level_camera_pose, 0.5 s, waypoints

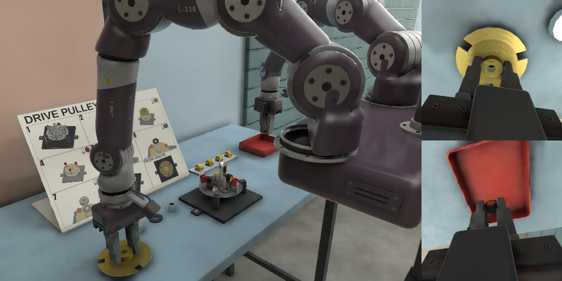R 212 429 1210, 0 100 -1, -70 1 71, 19. L -182 475 580, 1 100 0, 68 0 73, 34. Base. Camera 1344, 0 36 93, 100 0 0
R553607552500600499430501571019 L455619395501600500568500573034 B500500500

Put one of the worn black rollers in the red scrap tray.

R557609561500600500427500568010 L455619395501600500568500573000
